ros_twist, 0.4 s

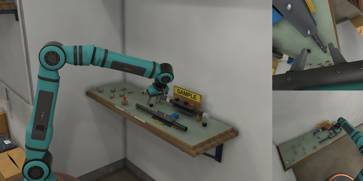R 554 -418 115, 26 43 -87, -84 55 1, 58. Camera -777 -1100 710, 81 48 -33, 51 -86 0

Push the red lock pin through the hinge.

twist: {linear: {x: 0.052, y: 0.220, z: 0.010}, angular: {x: -0.03, y: 0.01, z: -0.56}}
gripper: {position: 0.033}
